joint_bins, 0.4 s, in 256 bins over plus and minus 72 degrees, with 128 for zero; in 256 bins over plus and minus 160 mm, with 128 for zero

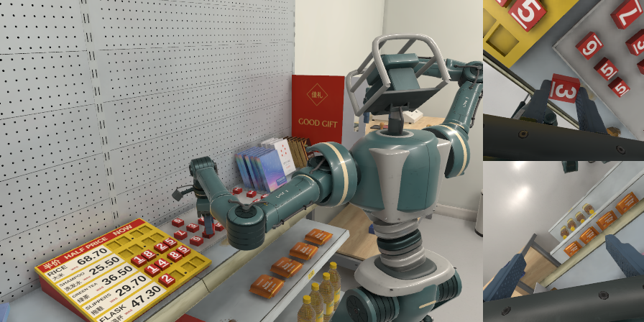R joints -17 136 49 105 139 -97 46, 347 -230 1262, 0 0 -100, 0 100 0, 110. L joints 105 118 -95 120 -87 92 69, 252 503 1013, 14 -10 -99, 91 -38 17, 35. Torso joints 425. Base. Camera -777 798 1561, 89 -35 -30, -38 -92 -4

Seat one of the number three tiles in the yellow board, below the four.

128 128 128 128 128 128 128 255 129 153 134 119 119 126 160 57 129 128 128 128
